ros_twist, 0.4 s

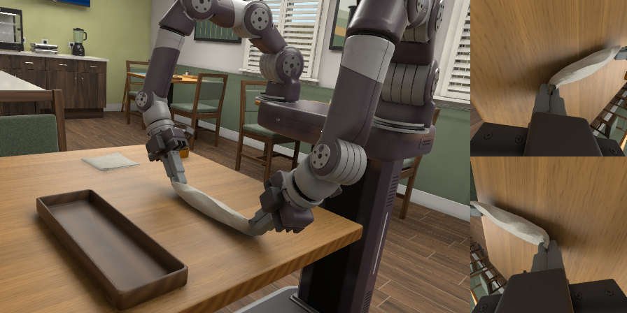R 422 -147 28, -1 65 -76, 30 -73 -62, 5. L 422 129 28, -1 -64 -76, -31 -73 62, 5. Base. Camera 898 559 332, -66 -71 -26, -75 65 10

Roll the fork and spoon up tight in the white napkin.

right_twist: {linear: {x: 0.022, y: 0.010, z: 0.006}, angular: {x: 0.00, y: 1.08, z: -1.30}}
right_gripper: {position: 0.003}
left_twist: {linear: {x: 0.020, y: -0.010, z: 0.008}, angular: {x: 0.02, y: 1.08, z: 1.31}}
left_gripper: {position: 0.003}
cmd_vel: {linear: {x: 0.000, y: 0.000}, angular: {z: 0.000}}
